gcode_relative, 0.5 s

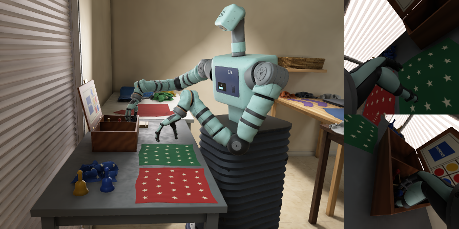R 462 -379 80, 0 0 -100, 84 54 0, 24, tips 13 20 105, 18 57 105, 4 57 105. L 410 3 88, 0 0 -100, -100 0 0, 76, tips 13 5 104, 18 -83 106, 4 -84 105. Base. Camera 874 1062 478, -40 -88 -24, -91 41 3

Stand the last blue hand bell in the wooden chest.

T1 G91 G1 X-1.6 Y3.4 Z45.5 A0.0 B0.0 C0.0 S23.3
T2 G91 G1 X56.1 Y45.9 Z41.9 A-0.1 B-0.1 C-2.1 S31.5
T2 M100 (thumb) 0.2 -19.4 0.1
T2 M100 (index) -0.1 18.1 0.2
T2 M100 (middle) 0.1 18.6 0.1
